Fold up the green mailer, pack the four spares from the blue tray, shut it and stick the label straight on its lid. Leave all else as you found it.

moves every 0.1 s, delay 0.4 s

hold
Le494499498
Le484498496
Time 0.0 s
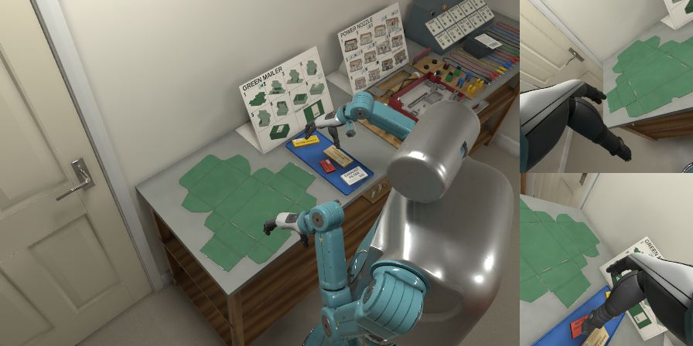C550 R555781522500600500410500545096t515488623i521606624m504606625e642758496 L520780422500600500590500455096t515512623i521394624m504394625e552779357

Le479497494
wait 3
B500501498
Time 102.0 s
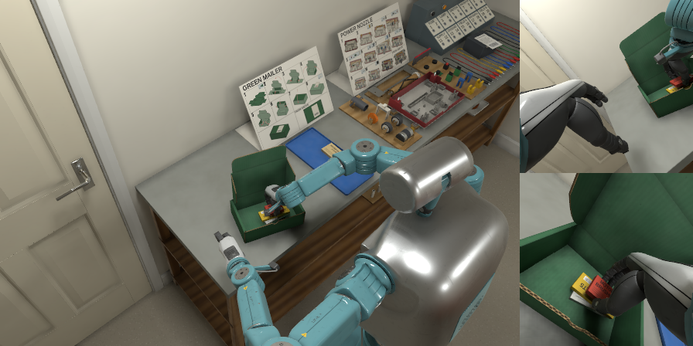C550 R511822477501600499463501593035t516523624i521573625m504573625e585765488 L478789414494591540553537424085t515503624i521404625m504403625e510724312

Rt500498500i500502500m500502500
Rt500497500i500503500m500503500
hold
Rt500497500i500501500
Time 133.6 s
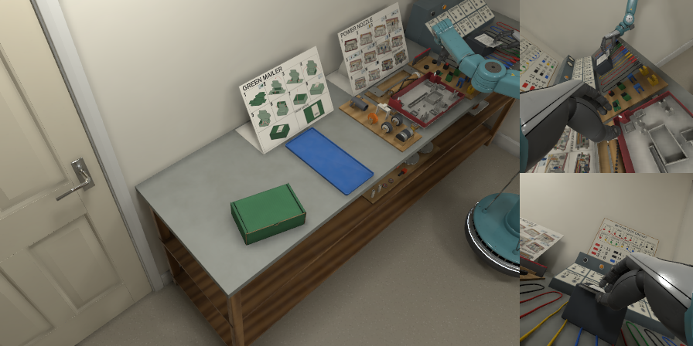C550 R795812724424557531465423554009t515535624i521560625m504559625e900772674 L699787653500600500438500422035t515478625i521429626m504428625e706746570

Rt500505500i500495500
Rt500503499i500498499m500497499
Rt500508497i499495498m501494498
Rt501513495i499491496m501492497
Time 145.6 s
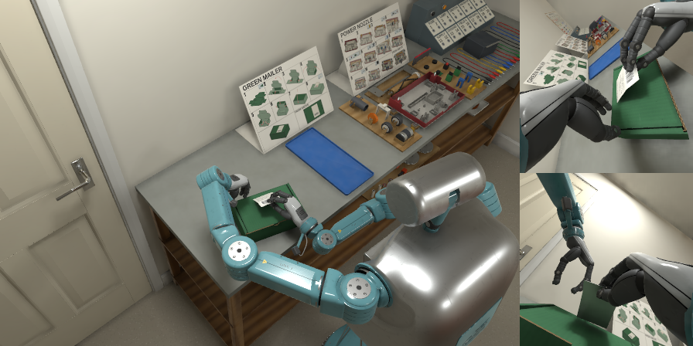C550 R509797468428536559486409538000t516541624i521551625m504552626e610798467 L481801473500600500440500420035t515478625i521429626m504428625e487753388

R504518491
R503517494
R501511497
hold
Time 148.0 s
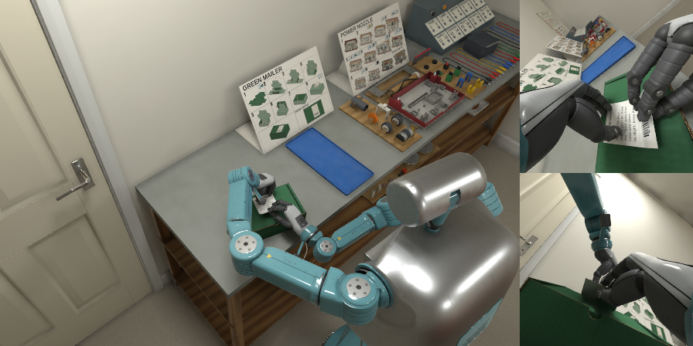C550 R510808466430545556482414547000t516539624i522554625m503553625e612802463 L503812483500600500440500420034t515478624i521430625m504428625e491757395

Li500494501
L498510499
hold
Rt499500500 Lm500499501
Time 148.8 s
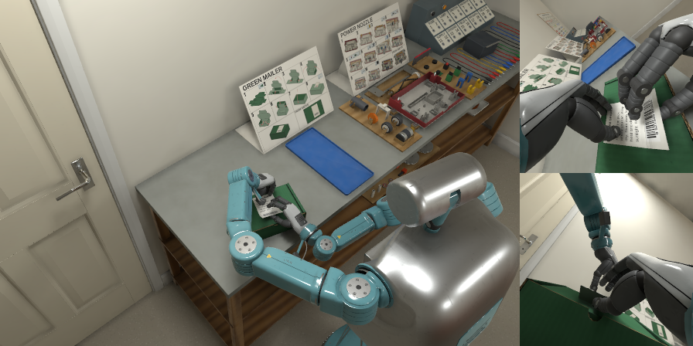C550 R510808466430545555482414548025t515524624i522564625m504563625e612802463 L503812483500600501440501420035t515478624i521429625m504429625e491758395

Rt499503500
hold
hold
Rt499501500 Lt500500501
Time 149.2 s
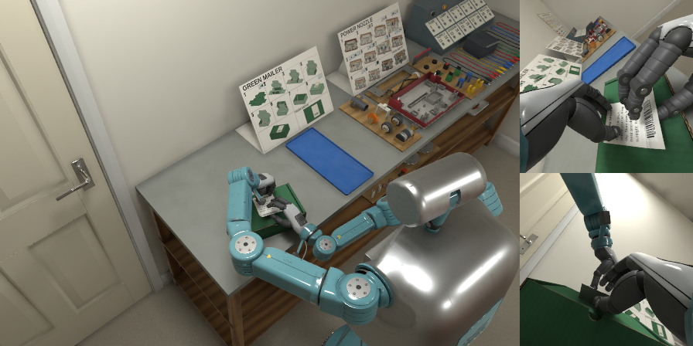C550 R509808466430545555482414548021t515527624i522564625m504563625e612802463 L503812483500600501440501420035t515478624i521428625m504428625e491758395

Lm501498501
R500500499 Lt500498500i500500501m501500500
R501500498 Lt500493499i500505499m500502499
R501500497 Lt500492499i500506499m500503499
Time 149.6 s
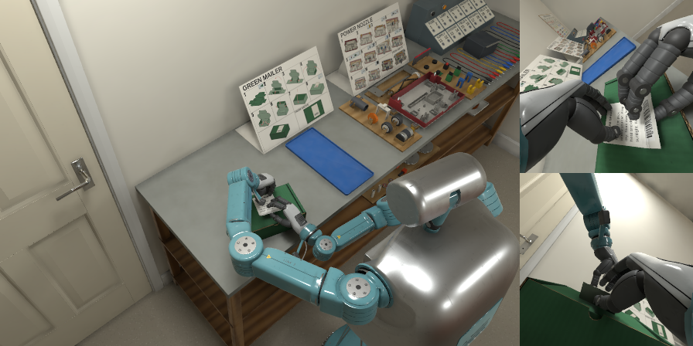C550 R509808466430545555482414548019t515529624i522564625m504563625e612802463 L503812483501600502440502420035t515478624i521428625m504429625e490758395

R501500498t499501500 Lt500495499i500504499m500501499
Lt500498500i500502500
R500500499 Lt499500500m500501500
Lt500501500i500500501m500499500
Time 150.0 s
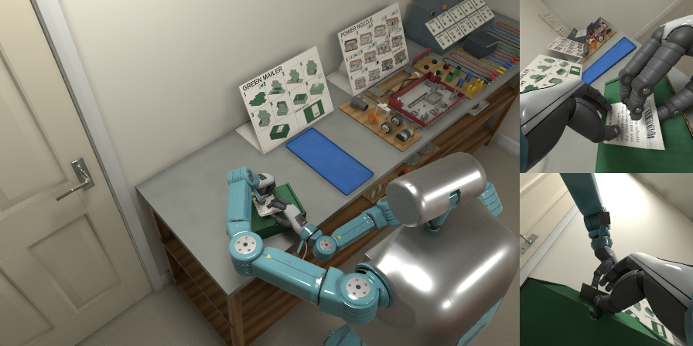C550 R510808466430545555482414548020t515528625i522564625m504563625e612803463 L503812483501600501440502420031t515476624i521429625m504430625e491758395

Rt499502499 Lm500499501
Rt500502499 Li500499501
R500500499 Lt500501500i500498500
Rt500500499i500502500m500502500 Lm500499500
R501500498t501500500
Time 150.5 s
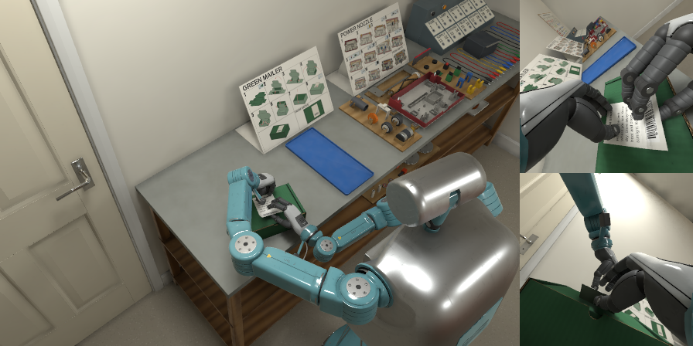C550 R510808465430545555482414548020t514528625i522564625m504563625e612803462 L503812483501600501440501420030t515476624i521431625m504430624e491758395

R501499498t501500500 Lt500502501
Lt500499500i500500501m500501500
Lt500497500i500501500
hold
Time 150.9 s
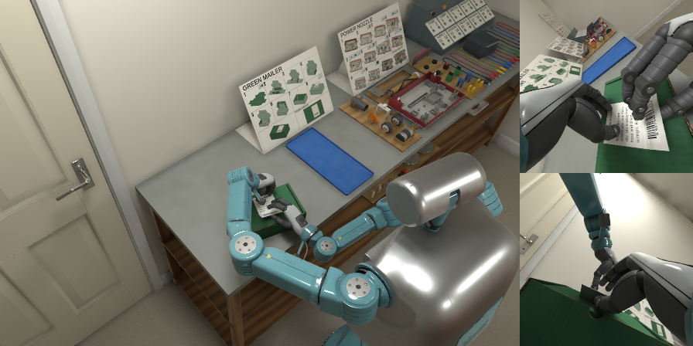C550 R510808465430545555482414548023t514527624i522565625m504565625e612803462 L503812483501600501440501420031t516476623i521431625m504429625e491758395

Rt502502499 Lt500498500
Lt500499500i500500501
Lt500501501i500499501m500499501
R499500501
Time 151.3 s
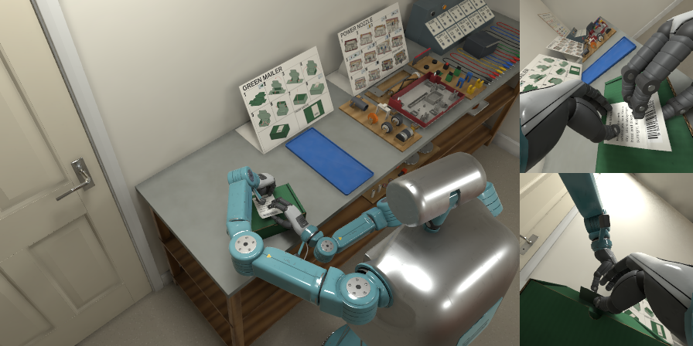C550 R510808464430545555482414548024t514526625i522566625m504565625e612803462 L503812483501600501440501420030t516475624i521431625m504430625e491758395

R499500502t501499500i500502500m500502500 Lt500501500
R498501503t500499500
hold
hold
hold
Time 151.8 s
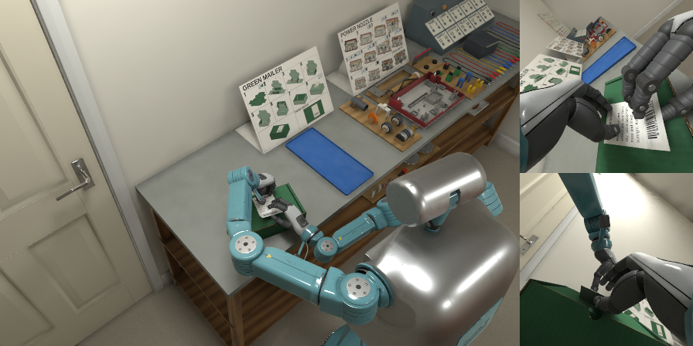C550 R510808464430545555482414548023t516527624i522566625m504565625e612803462 L503812483500600501440501420030t516475624i521431625m504429625e491758395

R502500497 Li500498500
R504500491
R505500487
R506500484t500498500i500502500m500502500 Lt500502501
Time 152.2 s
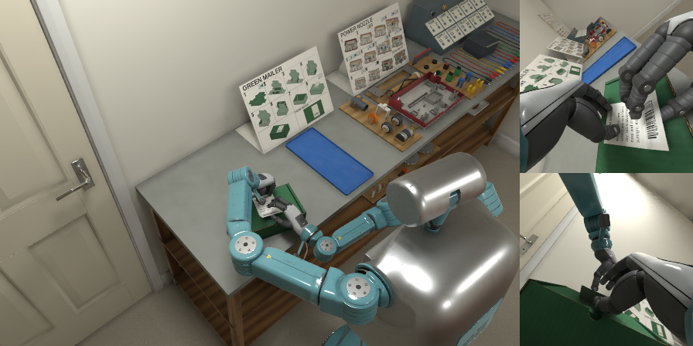C550 R510808465430545555482414548026t515526624i522567625m504567625e612803462 L503812483501600501440502420030t516476624i521431625m504430625e491758395

R506499484
R506499486
R507498491499498499500
R510495497499495499500t500496501i499503500m500503500
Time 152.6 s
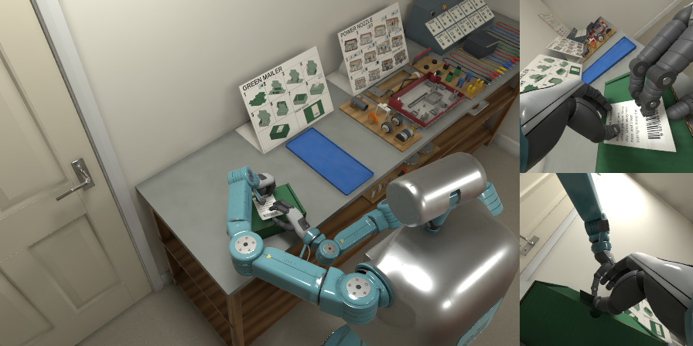C550 R512807460430545555482414548027t515526624i522568625m504568625e613804460 L503812483500600501440501420031t516476624i521431625m504429625e491758395

R519490505499490499500e523498529
R528486512498486499500i500503500m500503500e536494543
R534483516495485498500t500497500i500503500m500503500e542490545
R535482519493488497500e543488540
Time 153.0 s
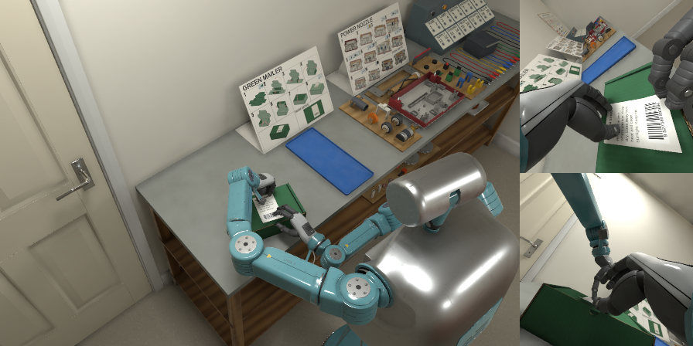C550 R516806455428546552480415548031t515524624i521570625m504570625e615806461 L503812483500600501440501420030t516475624i521430625m504429625e491758395

R535480526490492494500t500497500i500503500m500503500e541483536
R535479532487496491500e539478534
R534479535486498489500t500497500i500503500m500503500e536472533
R531481535487499488500e533468530
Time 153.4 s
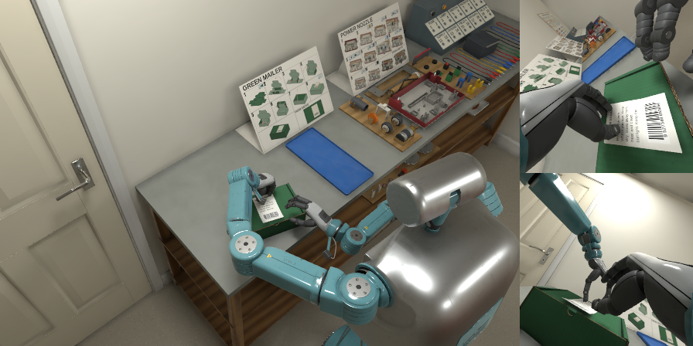C550 R529799460421551535468418548039t515520625i521574625m504574625e631802478 L503812483500600501440501420030t516475624i521430625m504429625e491758395

R524486529490499489500t500496500i500503500m501504500
R516491520493500491500
R508496510496500495500i500502500
hold
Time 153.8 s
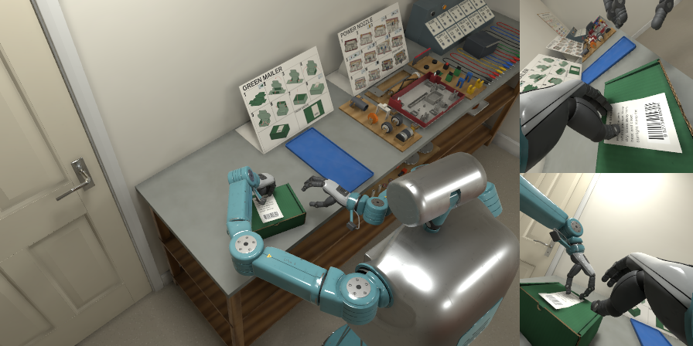C550 R544791474429567520455434560044t515517625i521577625m504577625e647791492 L503812483500600501440501420030t516475624i521430625m504429625e491758395

R499500501
hold
R499501501
L498506498
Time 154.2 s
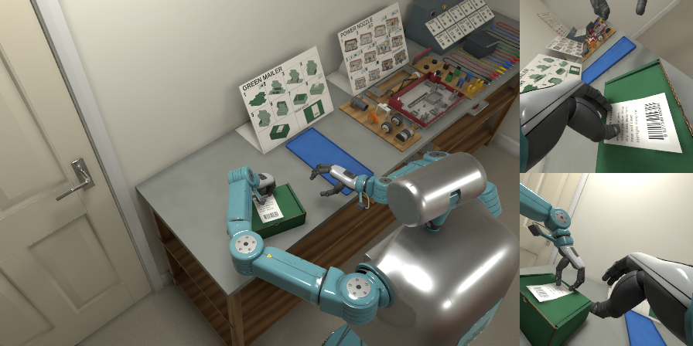C550 R549789479434574515449442564050t515514625i521579625m505580625e652785496 L503812483500600501440501420030t516475624i521430625m504429625e491757395

L498498498
L500494493
L505492486t500502500i500499500
L507495482
L505500486
